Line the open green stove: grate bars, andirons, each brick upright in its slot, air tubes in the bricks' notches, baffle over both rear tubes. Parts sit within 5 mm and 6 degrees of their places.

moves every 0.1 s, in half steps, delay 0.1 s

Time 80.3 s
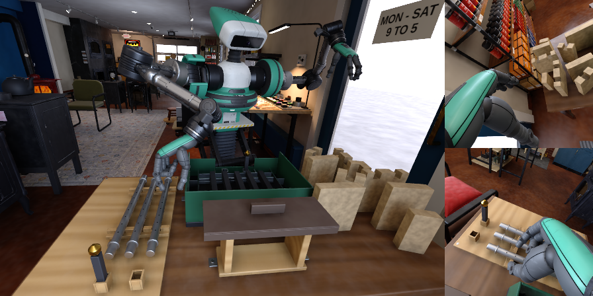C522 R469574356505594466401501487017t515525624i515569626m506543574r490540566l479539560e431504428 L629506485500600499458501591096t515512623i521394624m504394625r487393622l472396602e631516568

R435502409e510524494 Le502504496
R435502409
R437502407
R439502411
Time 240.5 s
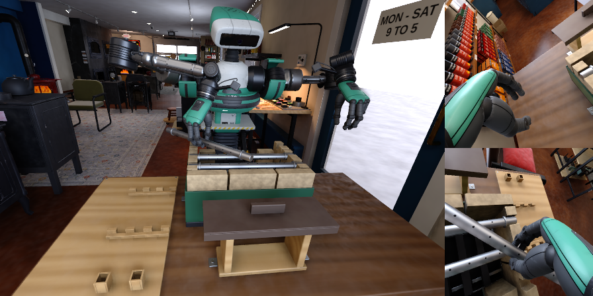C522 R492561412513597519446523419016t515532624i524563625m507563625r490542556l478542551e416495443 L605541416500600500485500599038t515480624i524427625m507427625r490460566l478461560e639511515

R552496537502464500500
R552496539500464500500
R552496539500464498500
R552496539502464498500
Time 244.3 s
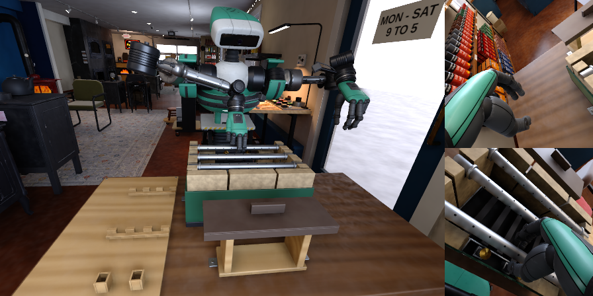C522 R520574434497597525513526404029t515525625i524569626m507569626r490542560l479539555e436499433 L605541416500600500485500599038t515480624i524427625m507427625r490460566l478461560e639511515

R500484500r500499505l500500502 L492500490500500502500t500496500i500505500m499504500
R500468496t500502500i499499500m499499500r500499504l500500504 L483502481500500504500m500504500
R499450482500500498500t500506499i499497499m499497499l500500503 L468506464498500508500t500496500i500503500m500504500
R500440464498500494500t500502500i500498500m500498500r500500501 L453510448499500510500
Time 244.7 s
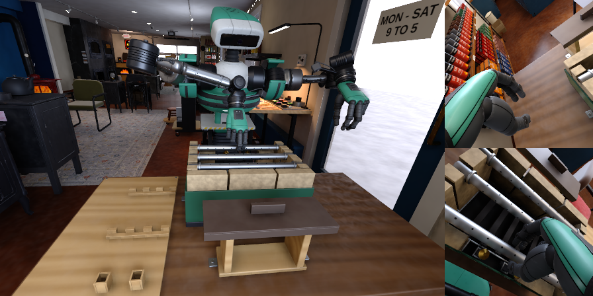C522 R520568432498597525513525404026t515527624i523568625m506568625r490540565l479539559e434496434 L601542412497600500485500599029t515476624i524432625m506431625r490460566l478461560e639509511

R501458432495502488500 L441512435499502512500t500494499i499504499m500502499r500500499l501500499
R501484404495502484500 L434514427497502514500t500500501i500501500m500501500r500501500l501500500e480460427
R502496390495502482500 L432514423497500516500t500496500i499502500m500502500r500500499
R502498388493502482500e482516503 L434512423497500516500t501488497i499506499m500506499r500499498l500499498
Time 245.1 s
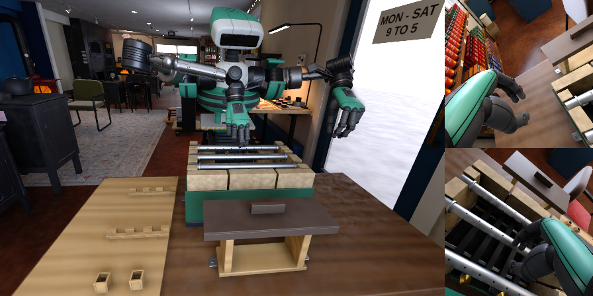C522 R521562413508597522514521403025t515527625i524567626m507567626r490540566l479539559e429498435 L586545396487599499486499599024t515472624i524434625m506434625r490460566l479461560e635501495

R502498390493502480500 L434514425497500514500t500501500i500499500m500500501r500499500l500499500
R502498390493504480500 L434512425497500514500r500500501l500500501
R502498390491504480500 L432512423495500516500
R502498390491502480500 L432514423495500516500e454496428
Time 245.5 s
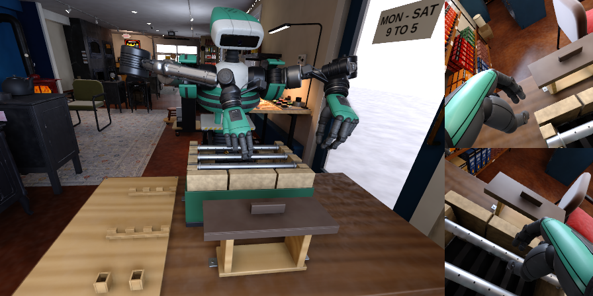C522 R523562389522596517515514402025t515527625i524567626m507567626r490540566l479539559e428503435 L571548380476597498487499599024t515472624i524434625m506434626r490460566l479461560e627498478

R504498390493502480500 L432514423497500516500m500499500e450500430
R504498390493504482500 L434512423497500514500e446506431
R505502392493504482500 L434516423497500514500e441516435
R505500392493502480500 L434514423497500516500e439522439
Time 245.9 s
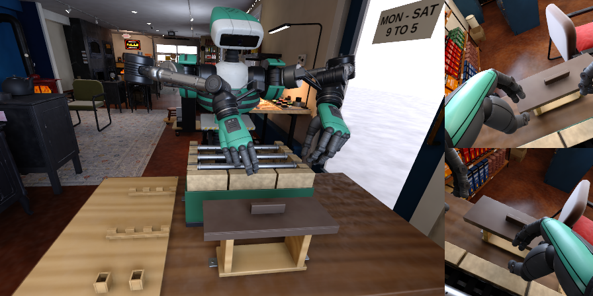C522 R524562364535593513514508401025t515527625i524567626m507567626r490540566l479539559e433509432 L556551363465594497487499599025t515473624i524434625m506433626r490460566l479461560e614500463

R505498398491502480500 L434512423495500516500e433526439
R503504410493504484500 L436518427495500514500e431532447
R503518440495502488500 L449534442497500510500e438536455
R502524468 L464544458496500508500
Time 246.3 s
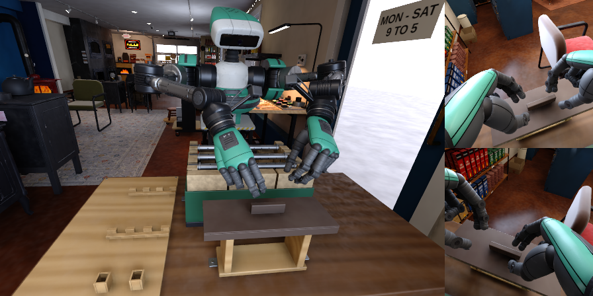C522 R525563345546589509514503401025t515527625i524567626m507567626r490540566l479539559e442515429 L542556348455589495488499599025t515473624i524434625m506433626r490460566l479461560e600506451

R501518490498502498500 L483544479
L496530492498500502500
R502498502 L500514500
hold
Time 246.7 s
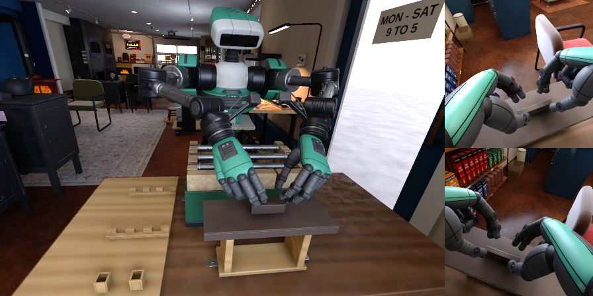C522 R525565344547588508513502401025t515527625i524567626m507567626r490540566l479539559e444516429 L539563345453588495488500599025t515473624i524434625m506433626r490460566l479461560e596511449

hold
hold
R502512500 L500510502
R504522502 L500520504498498498500
R504530502 L500530502
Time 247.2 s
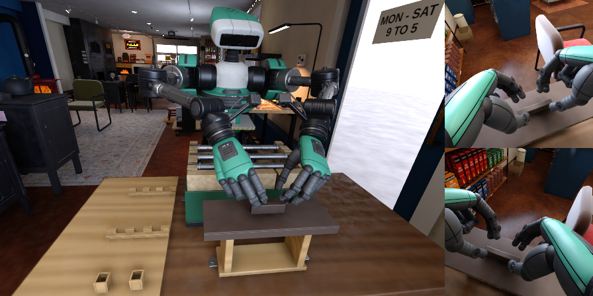C522 R525567344546588508513502401025t515527625i524567626m507567626r490540566l479539559e444518429 L539565345453588494488500599025t515473624i524434625m506433626r490460566l479461560e597512449

R502530500t500501500i500499500m500499500 L498532500t500498500i500502500m500502500
R500528500t500505499i499497499m500497499 L498530500t500495499i500501500m500503499l500500499
R500520500t500502500i500498500m500498500 L500520500t500498500m500502500l501500500
R500510500t500505499i500497499m500497499 L500510502t500496499i500502500m500502499
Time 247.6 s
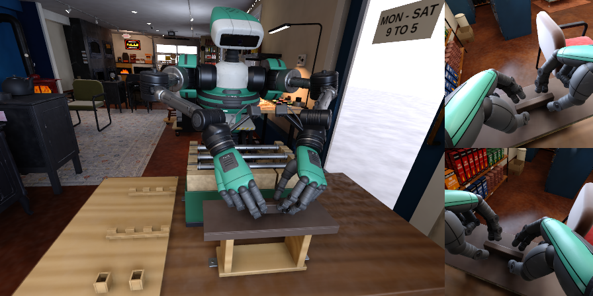C522 R526573344546588508513502401021t515530624i523565625m507565625r490540566l479539559e445520429 L539571345454589494488501599021t515470624i524435625m506435625r490460566l479461559e596515448

Rt500499500i500500501m499500500 L500502502t501491498i499505499m500505498r500500497l500500498
Lt500501500i500500501m500499500r500500501l499500500
Rt500501500i500499500m500498500 Lt500502501i500501500m500501501r500500501l500500501
Rt500504500i500493499m500496500 L500500500t499500501i501503500m500498501
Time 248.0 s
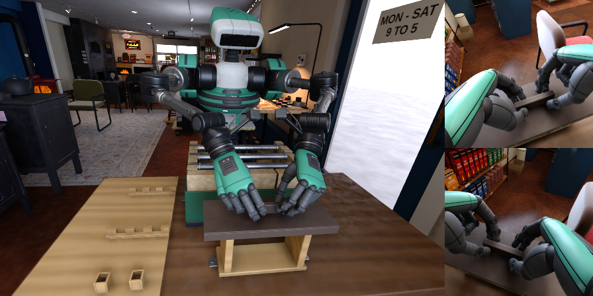C522 R526574344547588507513501401020t515530624i524565626m506564625r490540566l479539559e445521429 L539572345454589493487501599015t515467623i523437625m506437624r490460565l478461559e596515448

Lt500498501i500505500
Rt500503500i500495500m500496500 Lt500496500i500504500
Rt500499500i500496500m500496500 Lt500496500i500499500
Ri500499500 Lt500496500
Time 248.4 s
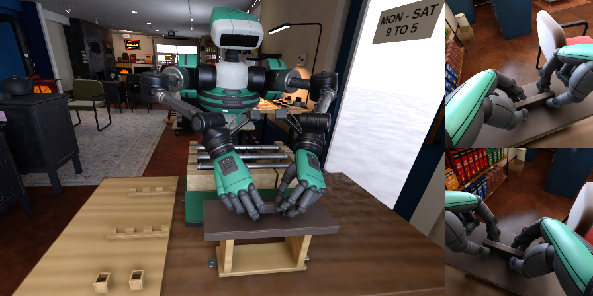C522 R526574343546588507513501401011t515533624i524558625m506560625r490540566l479539559e445520429 L539572345454589493487501599013t515465624i524440626m506436625r490460566l479461560e596515448

Ri500501500m500496501 Lt500496500
Rt500505499i499497499m500499500 Lt500496498i499504499m500502499l500500499
Rt501516495i498491497m500495497r500500498l500500498 Lt501486494i499510497m500507497r500500497l500500498
Rt502524491i498487495m499490494r500500497 Lt503478490i498514496m499511496l501500497
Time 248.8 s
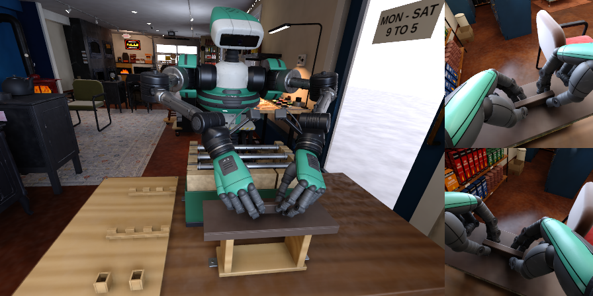C522 R526573343547588507513501401009t515534624i523558625m506558625r490540566l479539559e445520429 L539572345454589494488501599010t515463624i524439625m506437624r490460566l479461559e596515448

Rt503524490i498487495m499489494l501500497 Lt503477489i498514495m499510496r500500497
R500500502t502516494i498491496m499493496r500500497 Lt503477490r500500497l501499497
Ri498491497m500493497r500500497l501501498 Lr500500497
Rt502517494i498490496l501501498 Lr500500497l500500498
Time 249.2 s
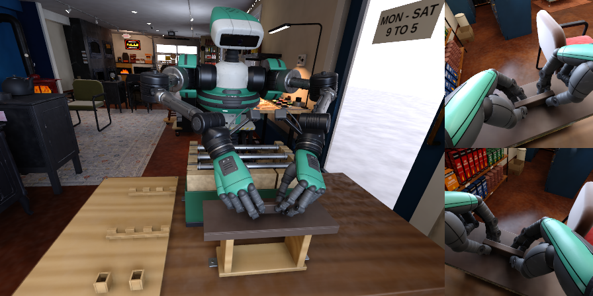C522 R526574344547588507513501401007t515536623i523557625m506558624r491540562l479539556e445521429 L539572345454589493487501599007t515462623i524440625m506440624r490460562l479460556e596515448

Rt502519493i498488496m500491496r500500497l500500498 Lr500500497l500500498
Rt501515495i498490497m499493497l500500498 L500496500
R500492500r499501497l500500498 L500490500r500499497l500499498
R500482500t502518493i498489495m499492496l500501498 L500480500
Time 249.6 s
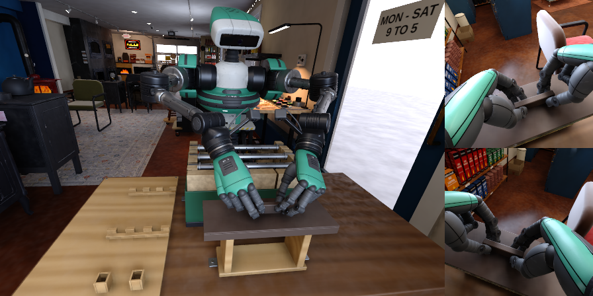C522 R526573344546588508513502401007t515535624i523557626m506558625r490540558l479540553e445520429 L539572345454589494487500599007t515462623i524441625m506440624r490460558l479460553e596515448

R500460502t502521492i498488495m500490495 L500458500e502476502
R498436506t503524490i498487494m500490495r500501499l500501499 L500434506r499499499l500499499e508464506
R495420526l500501499 L497422528e523456513
R493418550r500501499 L495420552
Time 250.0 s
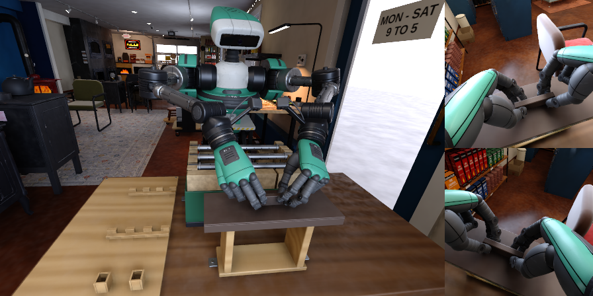C522 R526564345546588508513502401006t515535624i524557625m507557624r490542557l478541551e442515429 L539562347454589494487500599007t514462623i524441625m505440624r490458557l478459552e598509450

R490440577i497487495r500501499 L492438577i497513495r500498499
R487468595 L489466597
R485486603 L487486605e554468545
R485486603 L487488605e550470548
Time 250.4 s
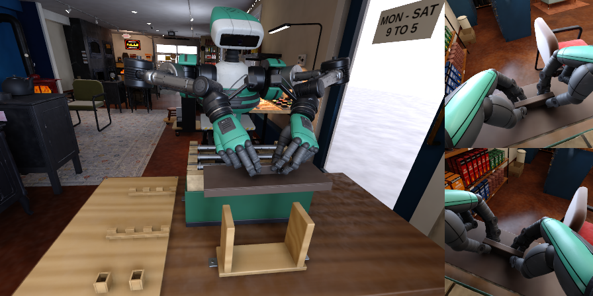C522 R523556364547588507513501401006t515535624i524557625m507557624r490542556l478542551e427509434 L536554365454589493487501599007t514462623i523440625m505440624r490457556l478458551e610500459

R485490605 L487490605e546482544
R485490605 L485490605e542488546
R485490603 L485490605e536490542
R487494601 L487492605e534500540
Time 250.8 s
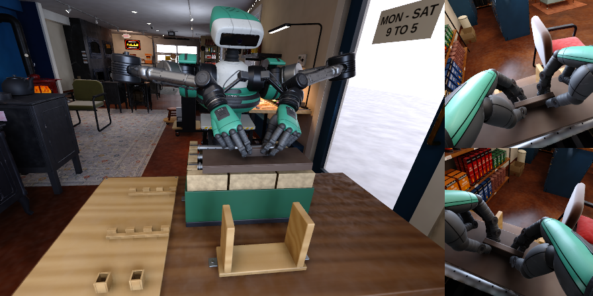C522 R520555386547588507513502401006t515535624i524557625m507557624r490542556l478542551e415507441 L533553387454589493487501599007t514462623i523441625m505440624r490457556l478458551e619497468

R488494589502500500500 L489492593e530500537
R490498575 L490498577e519498527
R494508548 L493508550
R497520524 L497518526
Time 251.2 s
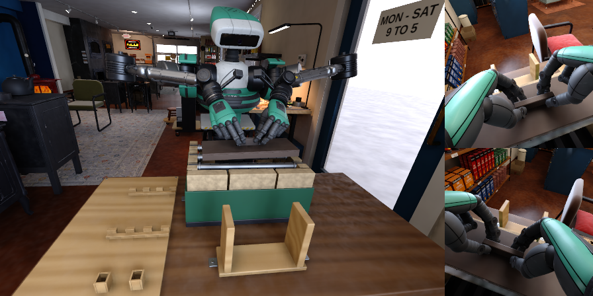C522 R518556402547588508512502401006t515535624i524557625m507557624r490542556l478542551e409508445 L531554404454589493487501599007t514462623i523440625m505440624r490457556l478458551e624497474

R498512506 L498512508
hold
hold
hold
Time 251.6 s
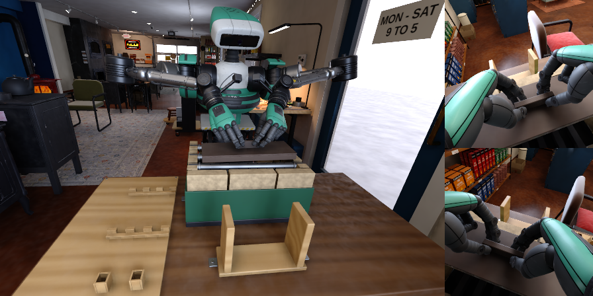C522 R518558403547588508513503401006t515535624i524556625m507557624r490542556l478542551e409508445 L531556404454589494488500599007t514462623i523440625m505440624r490457556l478458551e624498474

hold
R500496502
hold
L500494504
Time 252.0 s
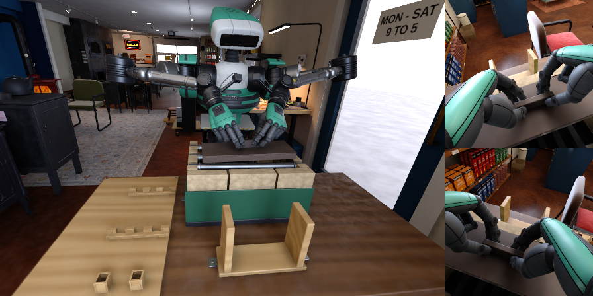C522 R518558403547588508513503401006t515535624i524556625m507557624r490542556l478542551e409508445 L531556404454589494488500599007t514462623i523440625m505440624r490457556l478458551e624498474

hold
Rt504524490m499491496r500501500
hold
Li498515494
R500498502 L498498502
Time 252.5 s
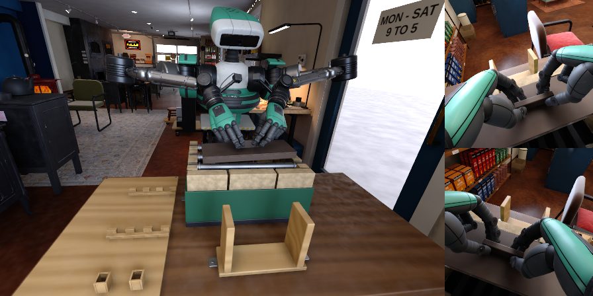C522 R518558403547588508513503401006t515535624i524556625m507557625r490543556l478542551e409509445 L531556405454589494488500599007t514462623i523440625m505440624r490457556l478458551e624498474

R498500502498500502500 L498502504498502502500
R498506504498500504500 L498508504496502504500
R498510506496502504500 L498514506496502506500
R500516506496502504500e506500496 L500518506496502504500
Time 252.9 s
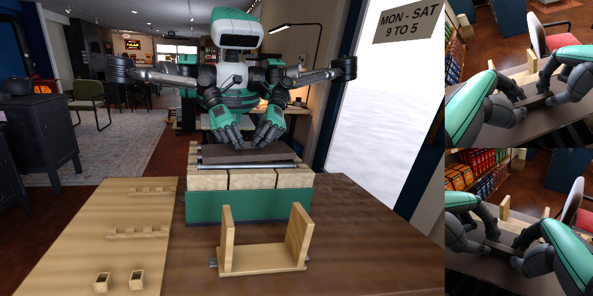C522 R518560403545589507512502401006t515535624i524556625m507557625r490543556l478542551e410509445 L531558405452588493488501599007t515462623i524441625m505440624r490457556l478458551e625501475

R500516504e508500496 L500518504498502502500
R500516502e502504498 L498516502
R500516502e502508498 L498516504
R500514500e502508498 L498512504
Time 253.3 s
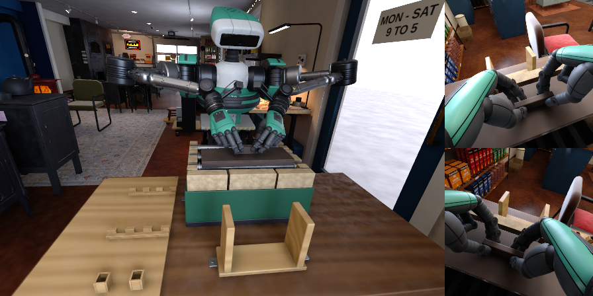C522 R518564403544590506511501401006t515535624i524556625m507557625r490543556l478542551e410510444 L531563405451587493489502599007t514462623i524441625m505440624r490457556l478458551e625503474

R500512502e504506498 L500510504
R498506502t505524489 L498506504
hold
hold
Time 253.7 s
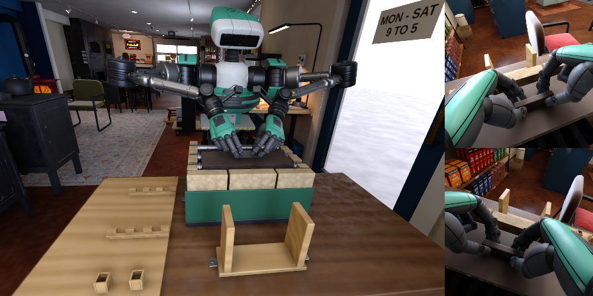C522 R518567403544590506512501401006t515535623i524556625m507557625r490543556l478542551e410511444 L531566405451587492489502599007t515462623i524440625m505440624r490457556l478458551e625504474

R500500502 L498498502
hold
R502504502t503515495i498492497m499495498 L498502502t502486495i498509497m500505498
Rt500503500i500499500m500499500 Lt500498500i500502500m500501500
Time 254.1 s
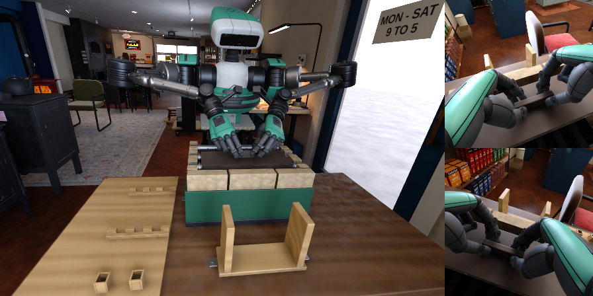C522 R518567403544590506512500401006t515535623i523556625m507557625r490543556l478542551e411511444 L531566405451587492489502599007t515462624i524440625m505440624r490457556l478458551e625504474

Rt500499500i500501500m500501500 Lt500501500i500499500m500499500
Rt500499500i500502500m500502500 Lt500501500i500499500m500498500
Rt500499500i500502500m500502500 Lt500501500i500498500m500498500
Rt501498500i500502500m500503500 Lt500502500i500498500m500497500
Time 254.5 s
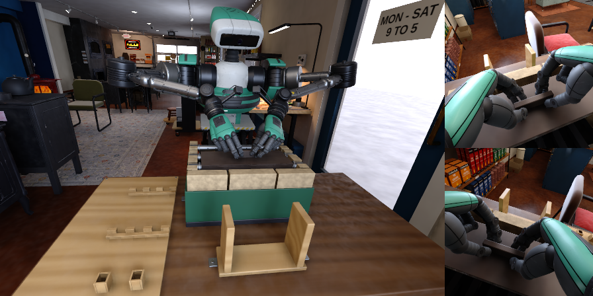C522 R518567403544590506512501401011t514533624i523559625m506558624r490543556l478542551e411511444 L531566405451587493489502599011t514464624i524438626m505438624r490457556l478458551e625505473

Rt501495500i500506500m500507501r500499502l500499502 Lt500504500i500496500m500497500
Rm500508501r500497504l501498503 Lm500499500
Rt500498500m500508501r500498506l501498505 Lt501504500i500499500r500501502l500501502
Ri500502500m500507502r500499505l500499503 Lt501504500m501500501r500502506l500501503
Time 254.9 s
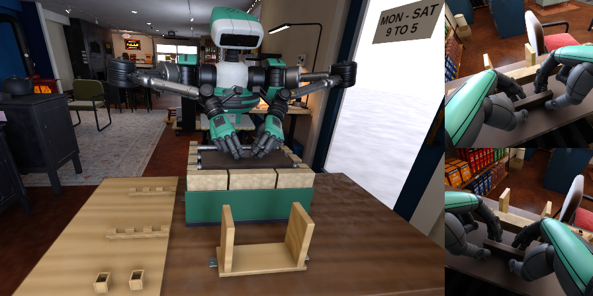C522 R518567404544590506512501401021t515528624i523564625m506564624r490540560l479540554e411511444 L531566405451587493489502599018t514468624i524435626m505436624r490457556l478459552e625505473

R498494498r500500504 L500494500r500501504
R498480498m500505502l500500502 L500478500r500503504l501502504
R494460498m500501501r500500502 L506458500m500499500r500502504
R478438499498500502500m500497500r500500502 L522440499500498496500l501501503
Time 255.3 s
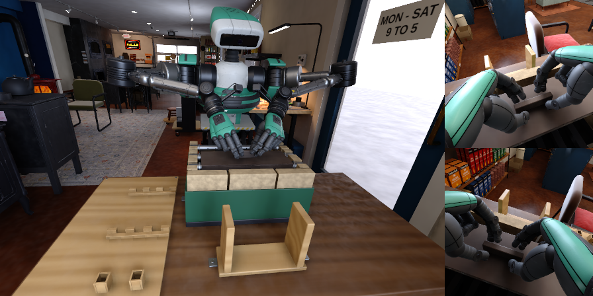C522 R517563403544590506511501401024t515529624i523565625m506569626r490540564l478539557e410509445 L531561405451587493489502599021t515471624i524435626m506435625r490460563l479461556e626503475

R454434496498500508500m500496499l500500502 L544436500501498490500r500500502e514464537
R422454494499500514500 L576452498503500484500r500500502l500500502e525474553
R399474491499498518500 L598472499505500480500e529496559
R391480487499498520500l501500501 L606480503505500478500r500499501e529502563
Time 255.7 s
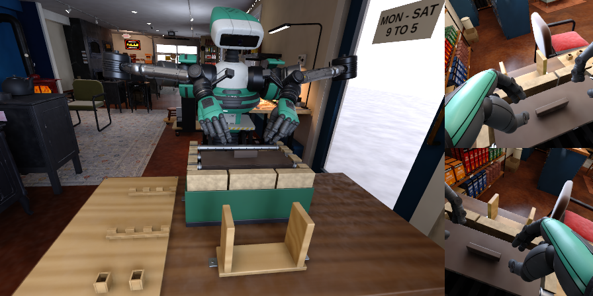C522 R501553401535593504512500401022t515529624i523565625m506566625r490540566l478539559e401506455 L547551405461592494488502599021t515471624i524435626m506435625r490461565l479461559e631498485

R391482489499500520500 L607482509505500478500
R391482489499500520500 L605480517505500478500
R391482489499500520500 L605480521503500476500
R391482489499500522500 L605482525503500476500
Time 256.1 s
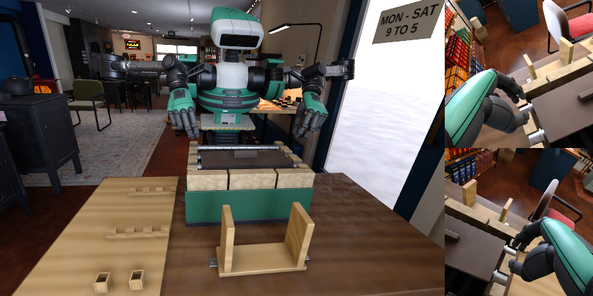C522 R477549399522598503512501401022t515529624i523565625m506566625r490540566l479539560e391508468 L571547408476597496488501599021t515471624i524435626m506435625r490460566l479461559e636502499

R391482489499500522500 L603482525505500476500
R391482487499500520500 L603482525505500476500
R397484489499500518500 L599482523505500478500
R411484490499500516500 L585484520503500482500
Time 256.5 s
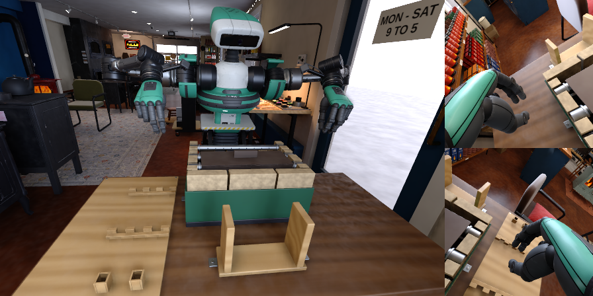C522 R453545396507600502512501401022t515529624i523565625m506566625r490540566l479539560e386511479 L594543413493600499488500599021t515471624i524435626m506435625r490460566l479461559e639509511

R434488493499500514500 L563488515503500486500
R458492496499500510500 L540494508501498490500
R478496497 L522496503
L508498502500500496500
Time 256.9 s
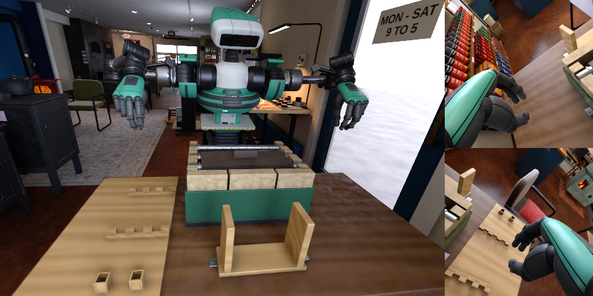C522 R442544395500600501512501401022t515529624i523565625m506566625r490540566l479539560e385513483 L604541416500600500488500599021t515471624i524435626m506435625r490460566l479461559e639511515

R498500500
hold
hold
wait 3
L500500498
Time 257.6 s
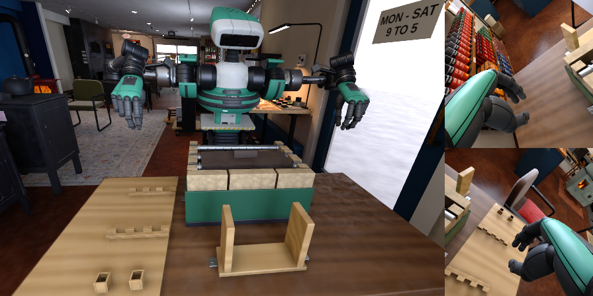C522 R442544395500600501512501401022t515529624i523565625m506566625r490540566l479539560e385513483 L604541416501600500488500599021t515471624i524435626m506435625r490460566l479461559e639511515

hold
hold
hold
hold
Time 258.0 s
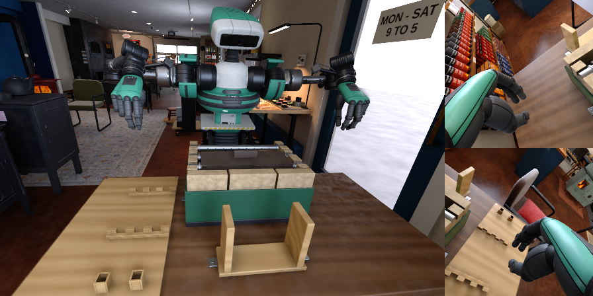C522 R442544395500600501512501401022t515529624i523565625m506566625r490540566l479539560e385513483 L604542415501600500488500599021t515471624i524435626m506435625r490460566l479461559e639511515

hold
hold
hold
hold
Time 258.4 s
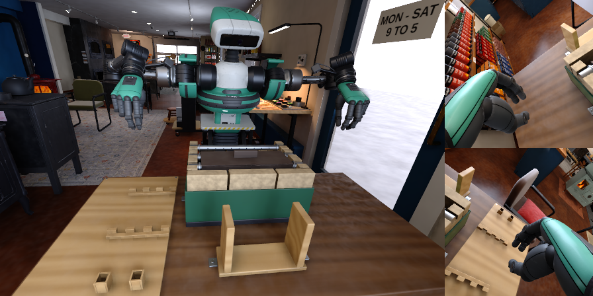C522 R442544395500600501512501401022t515529624i523565625m506566625r490540566l479539560e385513483 L604542415501600500488500599021t515471624i524435626m506435625r490460566l479461559e639511515

hold
hold
hold
hold
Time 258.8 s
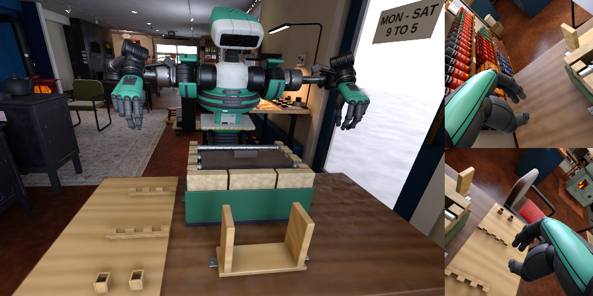C522 R442544395500600501512501401022t515529624i523565625m506566625r490540566l479539560e385513483 L604542415501600500488500599021t515471624i524435626m506435625r490460566l479461559e639511515

done
